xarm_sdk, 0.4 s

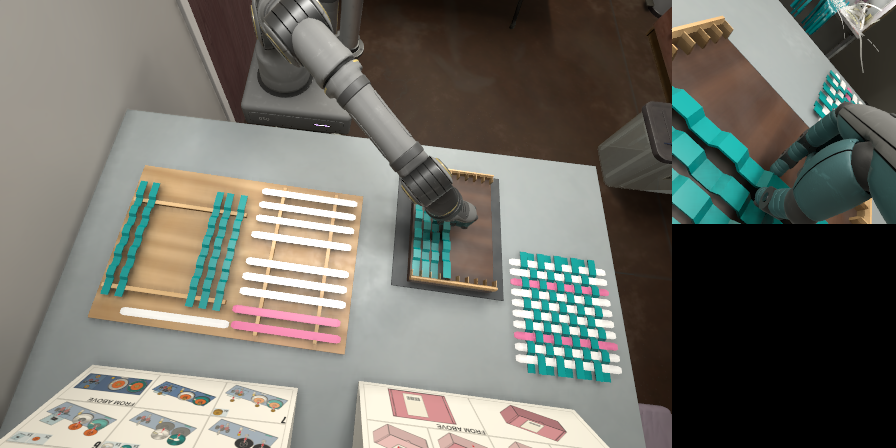R 452 415 52, 0 0 -100, 3 100 0, 5, tips 13 26 104, 13 52 105, 6 37 60. Base. Camera 708 170 690, -33 1 -94, -10 99 5
arm.set_servo_cartesian([452.1, 415.0, 51.8, -179.8, -0.2, 178.5])
arm.set_gripper_position(54)
arm.move_thumb(12.7, 26.4, 104.2)
arm.move_index(12.9, 51.6, 105.3)
arm.move_middle(5.7, 36.6, 60.2)
base.move(0.0, 0.0, 0.0)

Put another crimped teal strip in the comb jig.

arm.set_servo_cartesian([452.4, 415.0, 42.9, -179.8, -0.2, 178.5])
arm.set_gripper_position(28)
arm.move_thumb(12.7, 27.7, 104.1)
arm.move_index(13.0, 50.5, 105.4)
arm.move_middle(5.7, 36.6, 60.5)
base.move(0.1, -0.1, 0.0)
